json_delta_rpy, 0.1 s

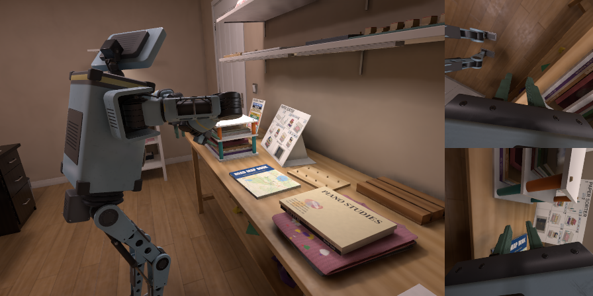R 471 -142 154, 77 -3 -64, 64 2 77, 30. L 404 97 166, 1 0 -100, 100 4 1, 30. Base. Camera -326 -1146 535, 61 73 -31, 75 -66 -7

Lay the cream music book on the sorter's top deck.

{"right": {"position": {"x": -0.9, "y": -18.5, "z": -5.1}, "rotation": {"roll": 0.1, "pitch": 4.1, "yaw": 0.3}}, "left": {"position": {"x": 4.0, "y": -13.5, "z": -5.0}}}
